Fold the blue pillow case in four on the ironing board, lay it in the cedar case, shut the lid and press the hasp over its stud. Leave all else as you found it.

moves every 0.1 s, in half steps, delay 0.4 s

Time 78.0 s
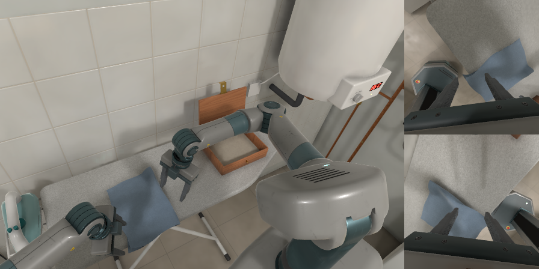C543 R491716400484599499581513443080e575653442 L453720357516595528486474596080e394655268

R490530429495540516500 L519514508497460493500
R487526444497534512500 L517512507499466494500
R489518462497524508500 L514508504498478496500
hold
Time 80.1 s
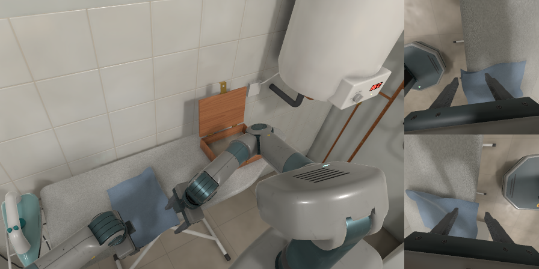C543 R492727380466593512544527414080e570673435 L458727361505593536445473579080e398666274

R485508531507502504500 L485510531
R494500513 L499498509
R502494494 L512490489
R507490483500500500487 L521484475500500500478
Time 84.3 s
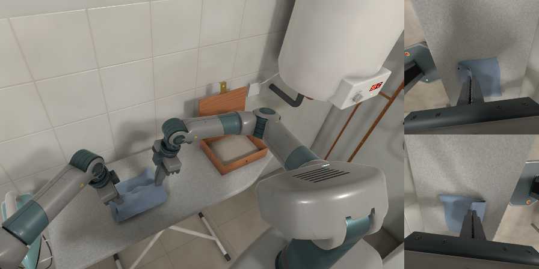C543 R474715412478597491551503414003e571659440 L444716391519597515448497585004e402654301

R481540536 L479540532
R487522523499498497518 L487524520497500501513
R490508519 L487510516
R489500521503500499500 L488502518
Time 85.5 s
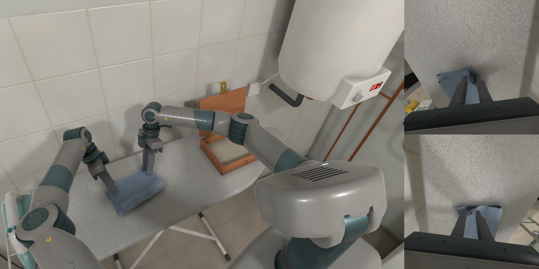C543 R462728434491595470555480419026e551661434 L432729412532595494454521587026e423656332

R501498498
hold
hold
hold
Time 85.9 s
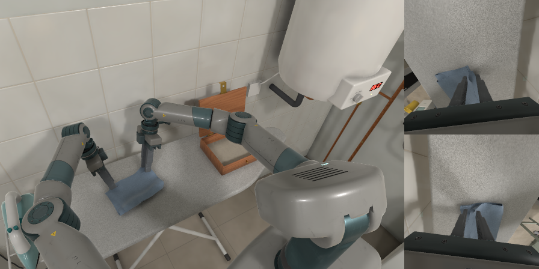C543 R460726436491595470554480419026e549659434 L431727415531595494454520587026e425654334

hold
L501498496
hold
hold
L501496496
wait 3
R501478498500498500500 L498476496
R501460498502494501500 L493454493
R502450497503482502500 L489444488501500503500
R504452493507470504500 L487446480
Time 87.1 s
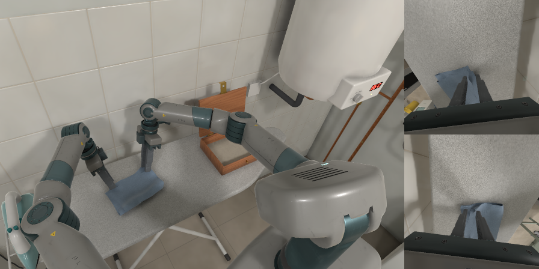C543 R460726436491595470554480419026e549659434 L430727415531595494454520587026e424654334

R505458492508460505500 L486454474501500506500
R508464488510456507504 L484460470502498508500
R509470487510454507500 L481466466502498508500
R510472485510452507513 L480468461501498510503
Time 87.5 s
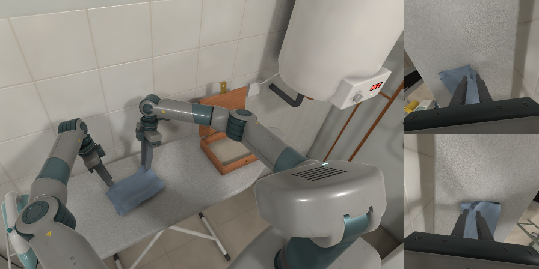C543 R460721436491595471559481421026e549657434 L429721414531595495454520587026e423652333

R512476482511452505500 L478470457501500510500
R511478479509452504508 L477472454501500510505
R513482477509454504500 L478476450501500510500
R511484479508454505508 L477480447502500508500
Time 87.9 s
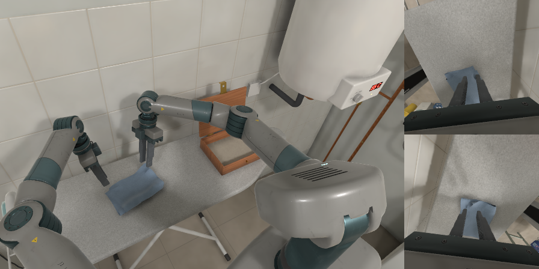C543 R461716435495596474576487437039e549654435 L426715410527596496453517586026e417648328

R513486477510452507500 L477482447503500509500
R513490477510452507509 L479484445502498511505
R513492477510452507500 L480486446502498511500
R511494476510454507508 L481488445501498510500
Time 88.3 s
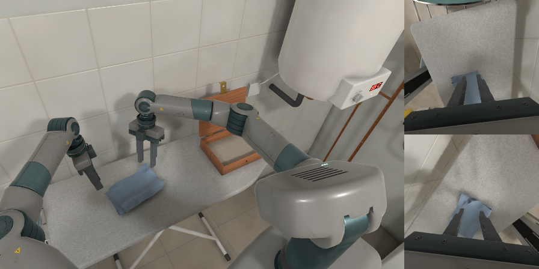C543 R463713432498598479590492458055e549651435 L423711403521598496452514586031e411646321

R511496476510454507500 L481490445501500510500
R510500478510454507508 L484492444501500510504
R508502477509452504500 L487494446501500510500
R507504478509452504500 L489494447501500510500
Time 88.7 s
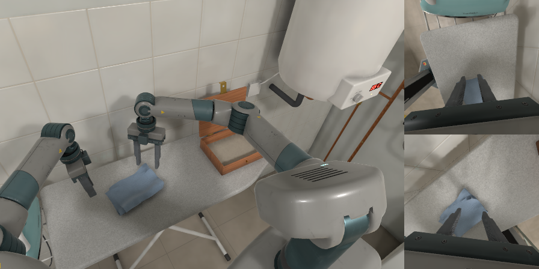C543 R465712429500599484598498483072e550650436 L419709394515599498450510586036e405644312

R504504479511452505500 L491496451501500510500
R503506481510452507500 L495496453502500508500
R501506484510454507500 L500498457502498508500
R498508484508454505500 L505498460502498508500
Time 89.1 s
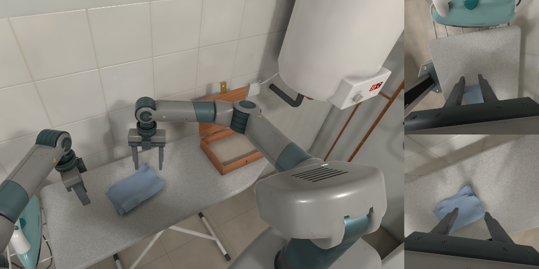C543 R466712425500599489600501508080e551649437 L416708386510600499450506586040e401643303

R496508488508460505500 L508498467501498510500
R495508489507466504500 L508498474502500508500
R497506493505476503500
R501502496
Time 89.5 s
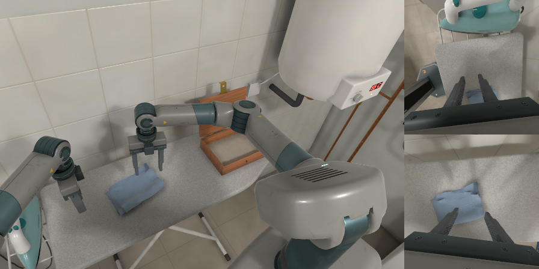C543 R466713423499600495594503534080e551649437 L415708379505600500449503586040e398643296

hold
hold
hold
hold
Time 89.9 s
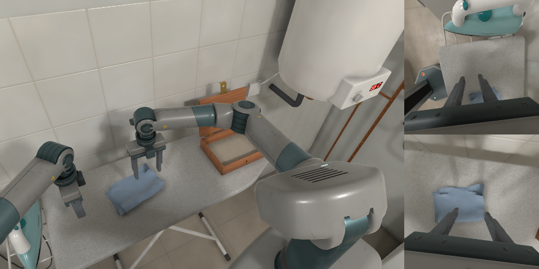C543 R465714421497600498586503550080e551649437 L416708375500600501449500586040e397643292

hold
hold
L504498501
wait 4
R504522508500492500500
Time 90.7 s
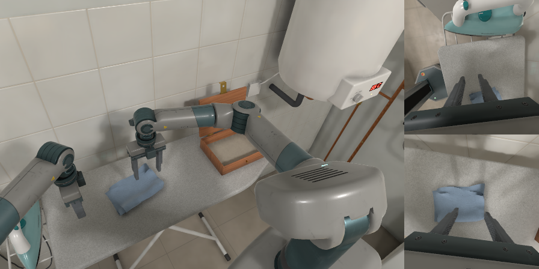C543 R465715421497600498586503552080e551649437 L416708375500600500449500586040e397643292

R507548514500482500500
R510576521500474500500
R509588523500472500500
R507582519500478500500
R505568511
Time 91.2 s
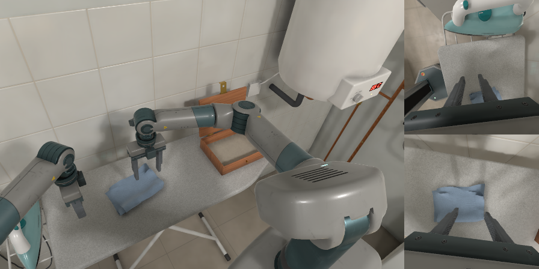C543 R465716422497600498585503553080e551650437 L416708375500600500449500586040e397643292

R501542503
R496520495
R494506491
R490506489502500501492
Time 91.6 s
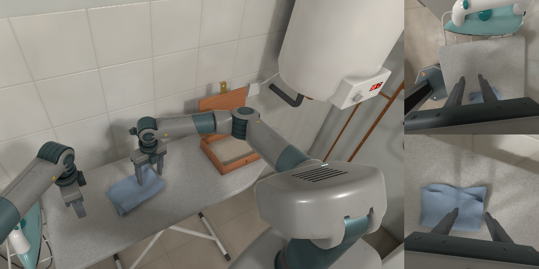C543 R466729425498600497577503564080e552656436 L416708375500600500449500586040e397643292

R489506488
R492506487501500498490
R492506487
R493506488501500498491
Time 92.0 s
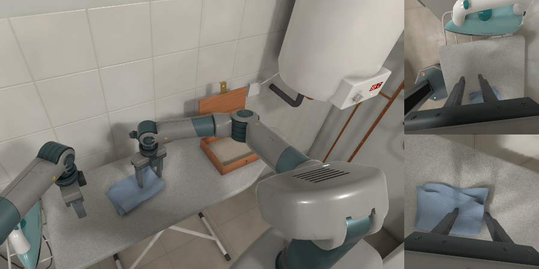C543 R466732425497600498576503565079e552658435 L416708375500600501449500586040e397643292

R490506486
R492506487500500500492
R490506486
R492506487498500499491
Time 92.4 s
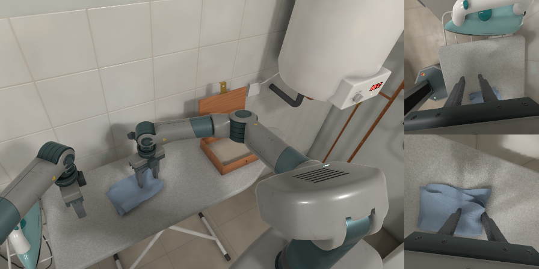C543 R464732423497600498576504565053e551658434 L416708375500600500449500586040e397643292

R488506485
R492506487501500498492
R490506486
R492506487501500498490
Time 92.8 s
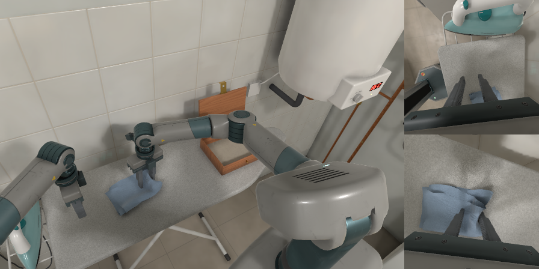C543 R462732422496600498576504565035e549658434 L416708375500600500449500586040e397643292

R488506485
R490506486498500499491
hold
R497506491500500500494
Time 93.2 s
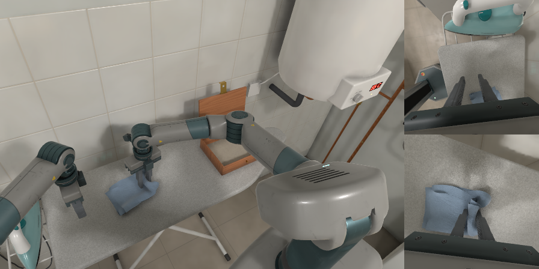C543 R461732421497600498576504565019e547658433 L416708375500600500449500586040e397643292

R497504493500500500494
R500502493
R507496500
R514486507
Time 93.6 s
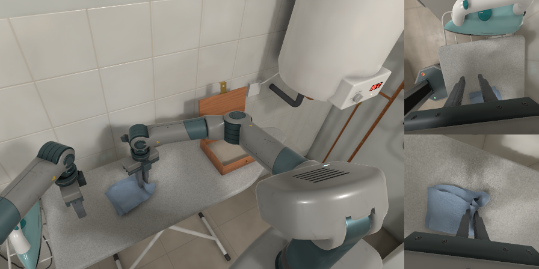C543 R459732420497600498575503566008e545658432 L416708375500600500449500586040e397643292

R530470520
R539454528
R534458525
R522472517
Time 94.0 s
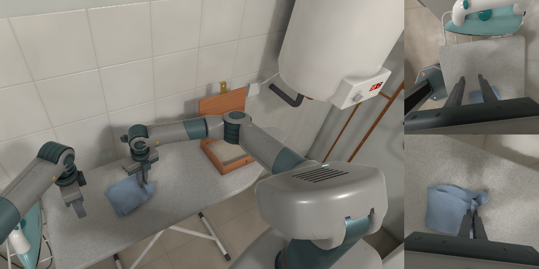C543 R459732420498600498575503566007e545658432 L416708375500600500449500586040e397643292

hold
hold
hold
L501498498
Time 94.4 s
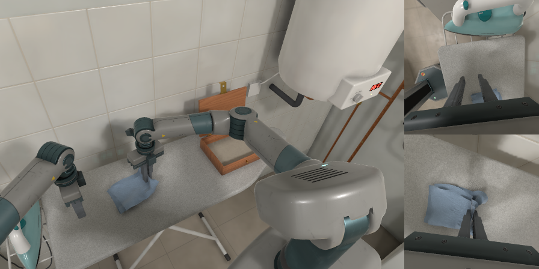C543 R464726423497600498575503566007e550655435 L416708375500600500449500586040e397643292

R507496500500502500500
R526488508498504503500
R551476517496508507500
R578464530493512510500
R597458538490514512500
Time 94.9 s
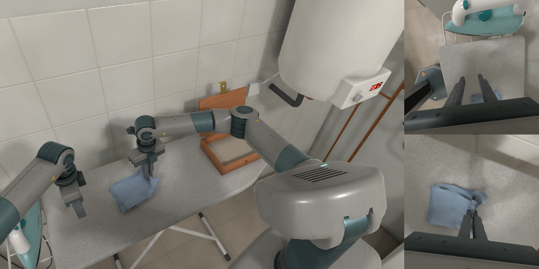C543 R464725424498600498575503566007e551654436 L416708375500600500449500586040e397643292

R608454543490516512500
R613454546488518514500
R613454546488518514500
R614456549490516512500
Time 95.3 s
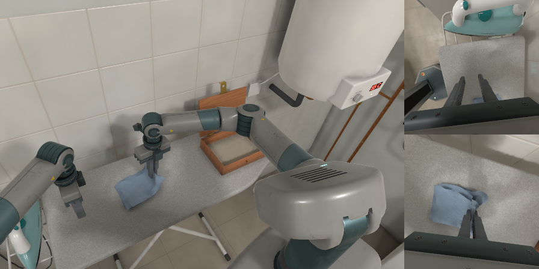C543 R470723426495600497578506563007e559653439 L416708375501600500449500586040e397643292

R615458551492510512500
R615462554495506508500
R616466557496502507500
R615470559496502507500
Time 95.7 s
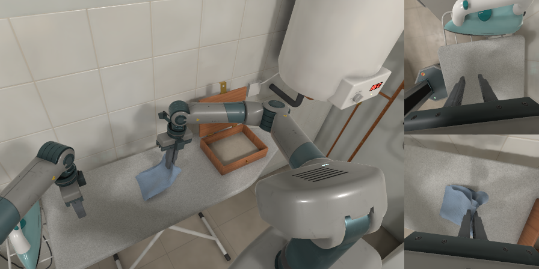C543 R487716434486599492582516555007e582652443 L416708375500600500449500586040e397643292

R615476561496500507500
R615482561496500507500
R616490564497500505500e599482474
R616498564497500505500e590482473
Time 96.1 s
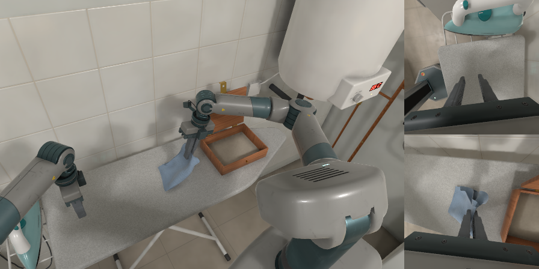C543 R505710442480597489583523550007e603649443 L416708375500600500449500586040e397643292

R613506565497500505500
R612516562496500507500
R610528562496500507500
R608538561496502507500
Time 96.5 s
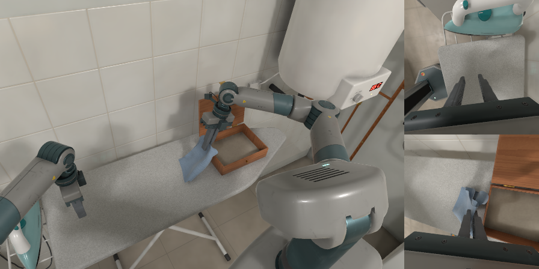C543 R524707452477596486583527550007e622646440 L416708375500600500449500586040e397643292

R605548559496502507500
R601558557496502507500
R596564554497500508500
R590566549497500508500
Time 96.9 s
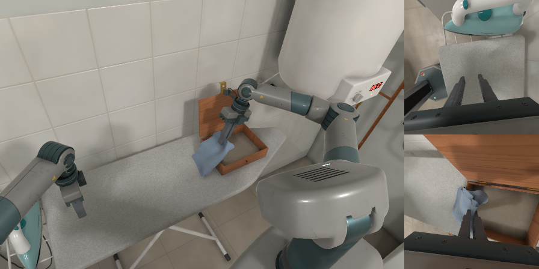C543 R541709463473595484581531549007e635644435 L416708375500600500449500586040e397643292

R575560542498500506500
R560550532499500504507
R541530522
R526512512500500500511
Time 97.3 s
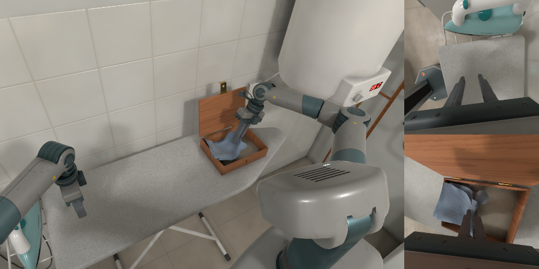C543 R557718473469593481580536548007e643646430 L416708375500600500449500586040e397643292

R516498505
R509490504
hold
R503492499
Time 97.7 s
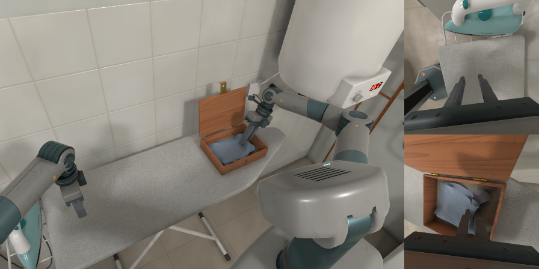C543 R568727479466592480579539547014e645647429 L416708376500600500449500586040e397643292

hold
hold
hold
hold
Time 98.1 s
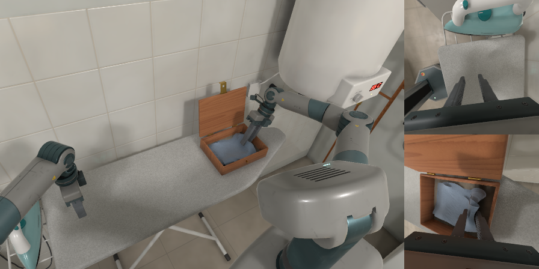C543 R570727480467592480579539547025e645647429 L416708375500600500449500586040e397643292

hold
R498496496
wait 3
R499496497
hold
hold
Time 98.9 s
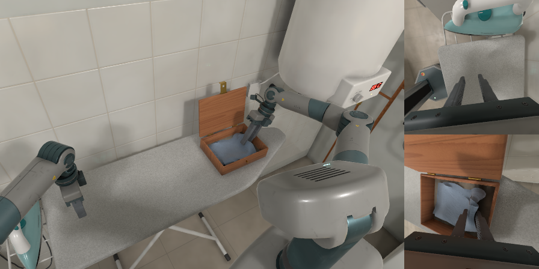C543 R570726480467592480579539547025e646647429 L416708375500600500449500586040e397643292

R514476504
R526456512500502500500
R532434516500510500500
R529424514499520497500
R518422509499532494500
R508422505498540492503
R497424501498546489500
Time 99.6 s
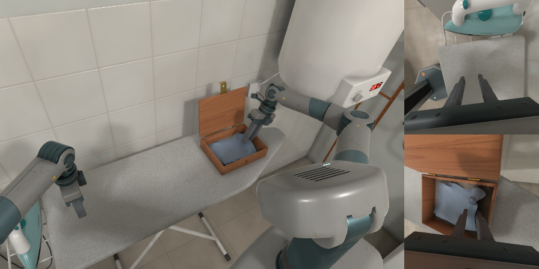C543 R571724481467592480579539547025e646646428 L416708375500600500449500586040e397643292

R491426496498548489503
R483426493498550489500
R475424491497550491503
R466422490497550491500e489480510
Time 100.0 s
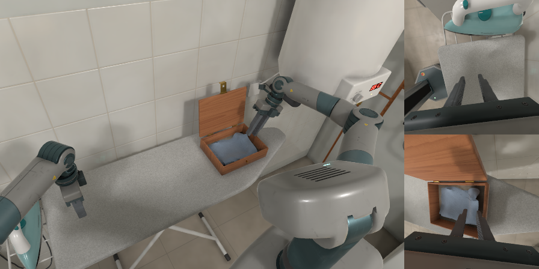C543 R575712483466593484586537535028e650642426 L416708375500600500449500586040e397643292

R460422488497550491504
R454422486497552491500
R448424485498552489503
R442426486498550489500
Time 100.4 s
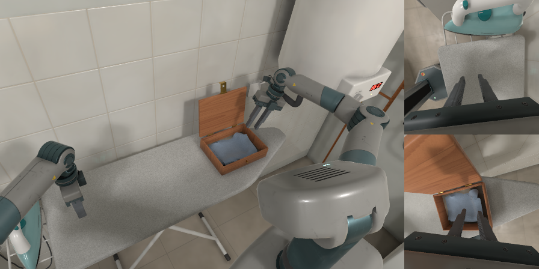C543 R573701483469595492594532510034e652639426 L416708375500600500449500586040e397643292

R437428487498550489504
R433430489497550491500
R428432489498550492503
R426434492499550490500
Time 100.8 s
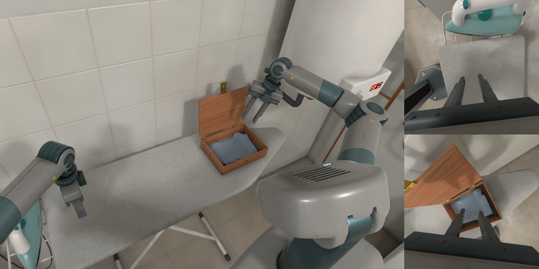C543 R566689481473596498595527483041e649636428 L416708375500600500449500586040e397642292

R422440494498552489500
R422444499498552489500
R420450505498552489500
R421456511499550490500
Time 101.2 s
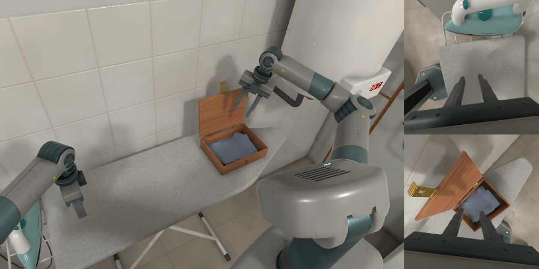C543 R556678480478598504588521457048e640634433 L416708375500600500449500586040e397642292

R422464516499548490500e387472531
R431472517498544492500e402472522
R442480519500538493500e412470517
R462488514501526496500e444478509
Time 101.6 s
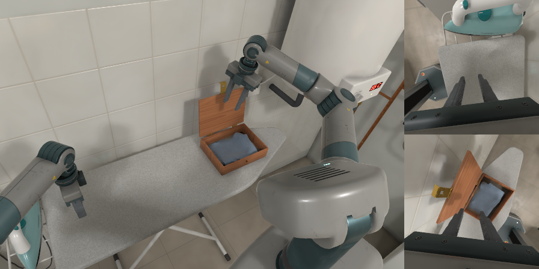C543 R543670480486599507574515434048e625631440 L416708375500600500449500586040e397642292

hold
hold
hold
R499498497500500500500
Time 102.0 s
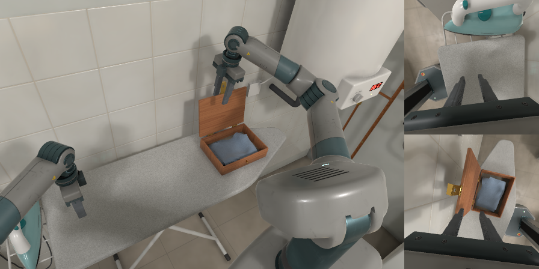C543 R532665483493599509556511418048e610627443 L416708375500600500449500586040e397643292

R499498497
hold
R497496501
R483496515
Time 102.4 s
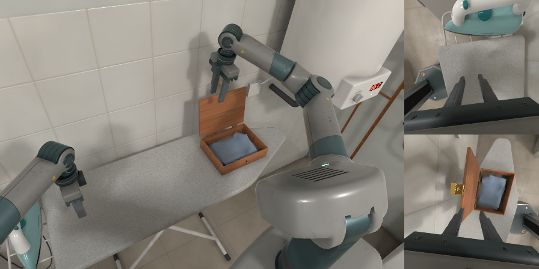C543 R530664485495599509551511415048e606625444 L416708375500600500449500586040e397642292

R469502530500500500497
R463528535
R465556532500500500495
R480574520
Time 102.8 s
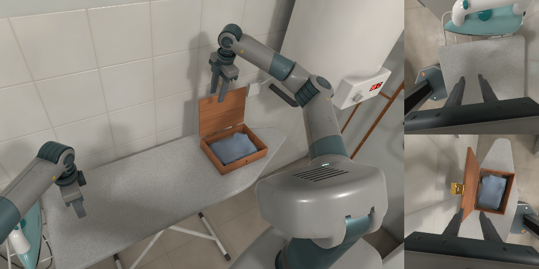C543 R529665485495599509551510415048e606625444 L416708375500600500449500586040e397643292

R492572509502500501496
R505548492506500502500
R513522477508500505496
R520502463512498508500
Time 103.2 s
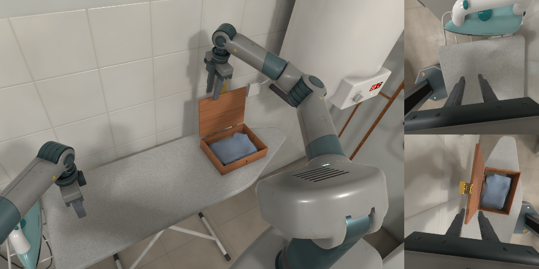C543 R524668490495600508551510414040e600626445 L416708375500600500449500586040e397643292

R526496453513500509504
R534496441518500509500
R538500434523500513515
R544508426525500516500
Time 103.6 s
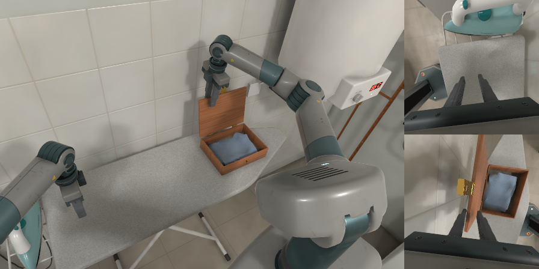C543 R524677490494599510551512415032e602630445 L416708375500600500449500586040e397642292

R547516421527500518509
R550528416527500518500
R549540415525498516500
R548552416522498514500
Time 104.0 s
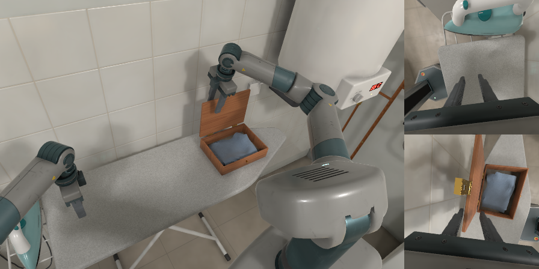C543 R529677482489597520550523416051e614632443 L416708375500600500449500586040e397643292

R544560419520498513500
R541570424513500509500
R537578429
R533584438
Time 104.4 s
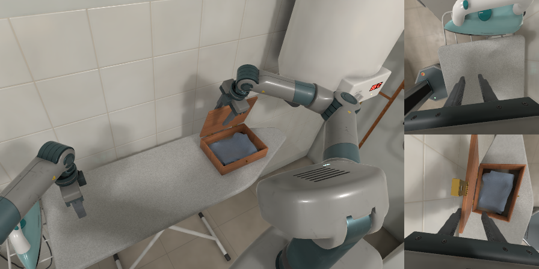C543 R536681470480592535547540421060e633635437 L416708375500600500449500586040e397643292

R530584448
R523580458498500499500
R520574465496500499500
R515566474495500497500e501512498
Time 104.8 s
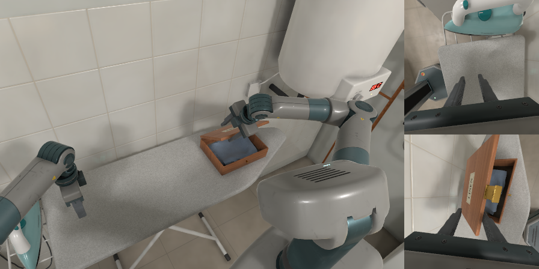C543 R543692459475587543545550426060e645639430 L416708375500600500449500586040e397643292

R511556479495498497500
R508544484495500497500
R507532486495500497500
R507520486
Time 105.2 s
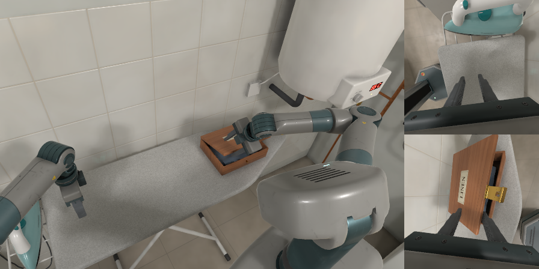C543 R547705452475587543545549425060e649642427 L416708375500600500449500586040e397643292

R508508484
R510496478
R514488475
R510488481
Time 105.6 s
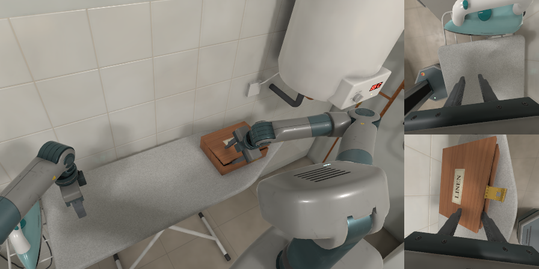C543 R549714449476588540545547424060e649643427 L416708375500600500449500586040e397643292

hold
hold
hold
hold
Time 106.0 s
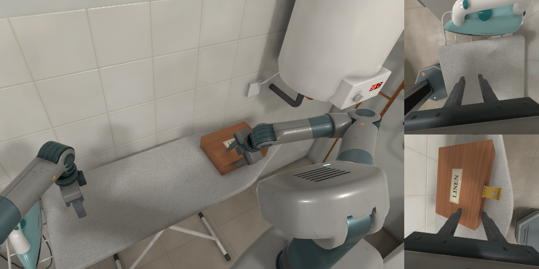C543 R550714447477589539546546424060e650643427 L416708375500600500449500586040e397643292

R510482488497500498490
R521468478493500496467
R540456471489500495500
R558454474486500493480
R577462481486500493500
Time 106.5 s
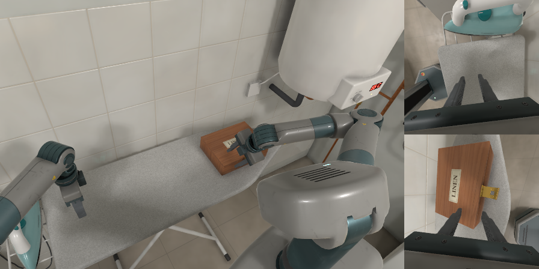C543 R551714445477589539546545424060e650643426 L416708375500600500449500586040e397643292

R589472489485500490495
R588484498488500492500
R580492502490500493500
R555496503493500496500
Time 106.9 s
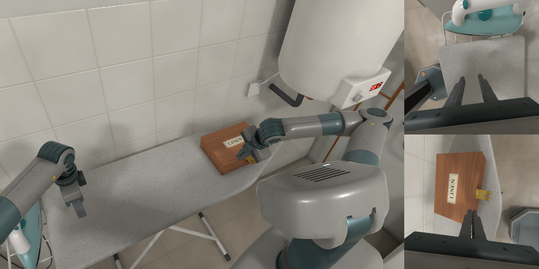C543 R558708442480592534547540421004e655639423 L416708375500600500449500586040e397643292

hold
hold
hold
hold
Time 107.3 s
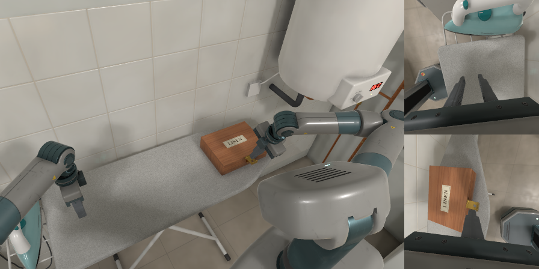C543 R571705442483595528549532419000e665634415 L416708375500600500449500586040e397643292

hold
R499510497
R498522496
R495532497500502500500
R495538497
